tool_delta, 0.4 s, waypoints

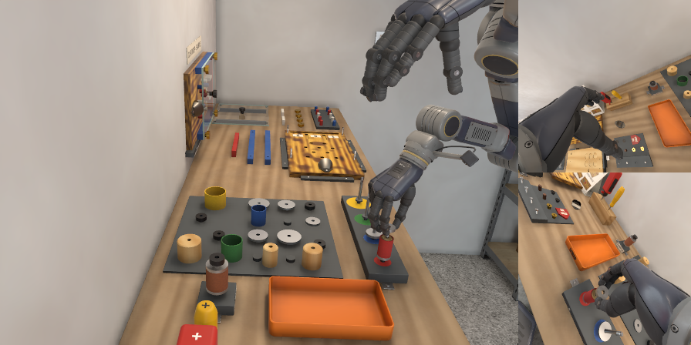R 291 465 784, 0 100 0, -85 0 -53, 22, tips 15 28 124, 24 64 125, 7 66 125, -10 41 58, -21 41 53. L 193 113 525, 0 100 0, 97 0 24, 96, tips 15 12 123, 21 -106 124, 4 -106 125, -13 -107 122, -28 -104 102. Base. Camera 574, 1 41 91, 100 -4 0

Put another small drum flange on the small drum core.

R501500514500500499486t500505499i500498500m500497499r500500500l501498502 L500500500 B500500500
